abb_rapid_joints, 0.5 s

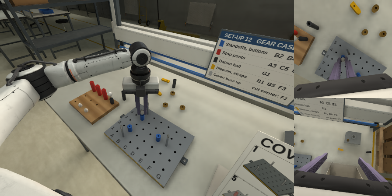R joints 124 64 -91 110 -81 105 -117, 438 -334 309, 28 -9 -95, -31 -95 0, 128. L joints 77 38 -75 93 81 -98 75, 494 191 76, 0 0 -100, 38 -93 0, 16. Torso joints 374. Base. Camera 148 31 499, 69 27 -67, 37 -93 0
T_ROB_R: MoveAbsJ [124.2,63.9,-90.9,109.7,-81.2,105.3,-116.8], vmax, fine, tool0;
T_ROB_R: g_MoveTo 128.0;
T_ROB_L: MoveAbsJ [77.2,38.3,-74.6,93.4,80.5,-97.7,75.4], vmax, fine, tool0;
T_ROB_L: g_MoveTo 16.2;
Set_torso [373.5];
Set_base [0.0,0.0,0.0];

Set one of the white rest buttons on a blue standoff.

T_ROB_L: MoveAbsJ [76.1,38.4,-75.0,93.4,79.6,-96.6,75.3], vmax, fine, tool0;
T_ROB_L: g_MoveTo 0.0;
Set_base [0.1,0.0,0.0];
